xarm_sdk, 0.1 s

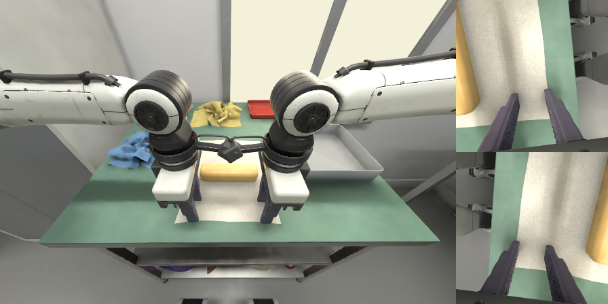R 325 -86 16, 0 0 -100, 100 -1 0, 40. L 329 79 15, 0 0 -100, -100 1 0, 41. Base. Head 0 43. Camera 153 0 356, 73 0 -68, 0 -100 0
right.set_servo_cartesian([325.3, -86.1, 15.8, 179.9, -0.1, 89.2])
right.set_gripper_position(269)
left.set_servo_cartesian([329.1, 79.4, 15.4, 180.0, -0.1, -90.4])
left.set_gripper_position(270)
base.move(0.0, 0.0, 0.0)
head.move(0.0, 42.9)

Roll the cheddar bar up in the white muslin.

right.set_servo_cartesian([327.3, -86.1, 13.8, 179.9, -0.1, 89.2])
left.set_servo_cartesian([329.1, 79.4, 13.4, 180.0, -0.1, -90.4])
